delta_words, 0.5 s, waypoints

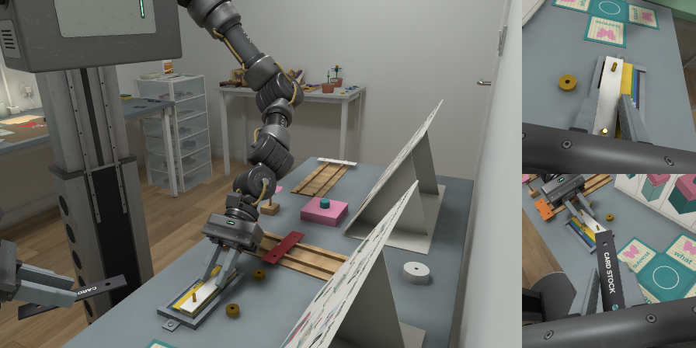R -286 343 446, 68 62 39, 50 0 -87, 27. L -104 449 613, -39 61 -70, -87 0 49, 27. Base. Camera 487, -1 37 93, 100 3 0

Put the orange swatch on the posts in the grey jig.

R right 0 close 5 L up 3 tipaway 0 open 15 B500500501
